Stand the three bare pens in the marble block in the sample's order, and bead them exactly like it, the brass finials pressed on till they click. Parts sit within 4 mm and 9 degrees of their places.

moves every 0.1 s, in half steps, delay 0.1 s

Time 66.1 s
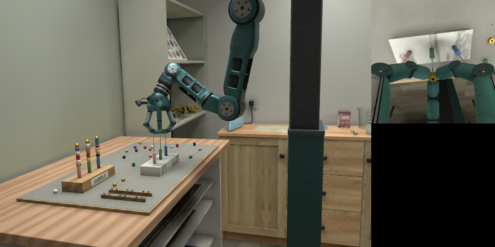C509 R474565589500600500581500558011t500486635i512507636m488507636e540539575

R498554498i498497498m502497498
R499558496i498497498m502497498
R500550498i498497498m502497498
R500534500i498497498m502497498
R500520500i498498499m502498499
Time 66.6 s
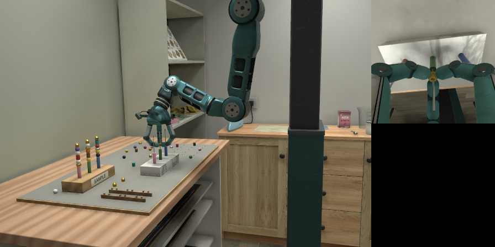C509 R473578588500600500581500558011t500486635i512507636m488507636e545540573

R498508500t500501500i499499500m501499500
Rt500499500i501500500m499500500
R500500500t500498500i501501500m499501500
Ri502501499m498501499
Rt500497500i502501500m498501500
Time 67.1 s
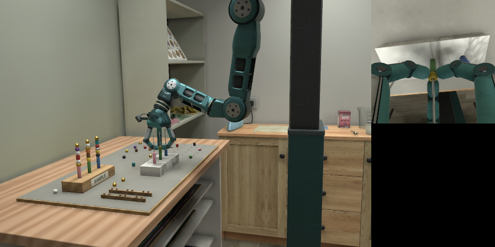C509 R473580589500600500581500558013t500485636i513507636m487508636e545540572

Rt500495500i505503500m496503500
hold
Rm497502500
hold
hold
Rt500499501
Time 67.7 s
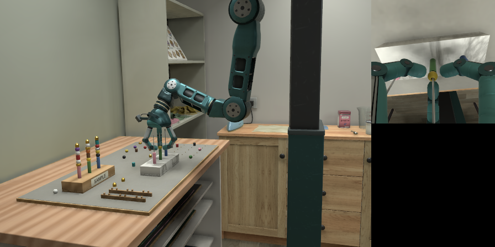C509 R473580589500600500581500558025t500479636i518510636m482510636e546540572

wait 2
R500484500
R500462500
R498436500
R500418502
R503424506
